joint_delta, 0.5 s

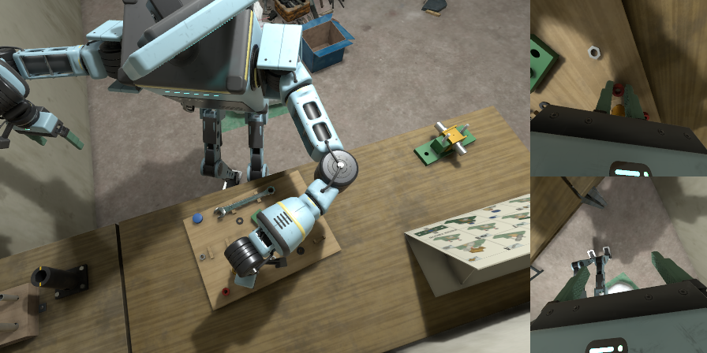R joints 140 77 -80 126 113 -111 54, 353 -355 247, 0 0 -100, 0 -100 0, 110. L joints 109 36 -81 81 81 -91 129, 594 232 39, 1 0 -100, 100 -9 1, 21. Torso joints 381. Base. Camera 705 358 973, -40 -14 -91, -16 98 -8

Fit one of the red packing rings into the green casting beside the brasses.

R500500500500500500500500 L548627535642555429553494 B500500500
